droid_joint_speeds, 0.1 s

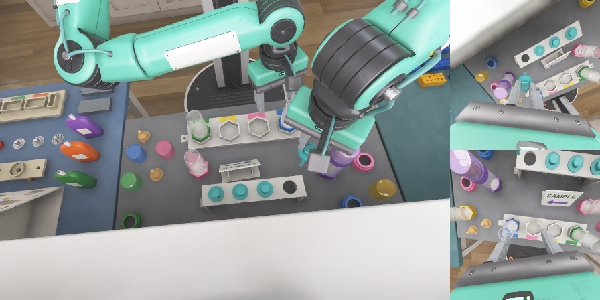R joints 59 9 -79 103 -127 99 -110, 472 82 179, 13 5 -99, 28 -96 -1, 68. L joints 91 29 -101 91 90 -78 23, 626 113 249, 2 -1 -100, -63 -77 0, 19. Torso joints 686. Base. Camera 792 -22 672, -39 -5 -92, 9 99 -9

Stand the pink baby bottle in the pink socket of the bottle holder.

[0.02, 0.61, 0.12, 0.05, 0.30, -0.18, -0.79, 0.38, 0.02, 0.43, -0.06, 0.94, -0.23, -0.04, 0.89, 0.86, 0.023, 0.000, 0.000, 0.00]
